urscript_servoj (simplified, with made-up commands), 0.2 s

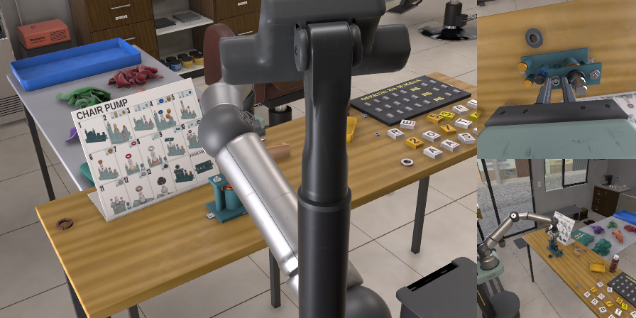R joints -11 52 -52 69 40 77 145, 653 -164 124, 0 0 -100, 4 100 0, 20. Torso joints 505. Base. Camera -425 437 861, 76 -41 -51, -51 -86 -6
servoj([-0.2002, 0.9132, -0.9044, 1.1957, 0.6897, 1.3385, 2.5360])
rq_move(208)
set_torso([0.505])
set_base([0.000, 0.000, 0.0000])

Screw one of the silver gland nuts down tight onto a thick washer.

servoj([-0.1795, 0.8903, -0.8501, 1.1996, 0.6433, 1.3188, 2.2933])
set_base([0.000, 0.000, -0.0001])
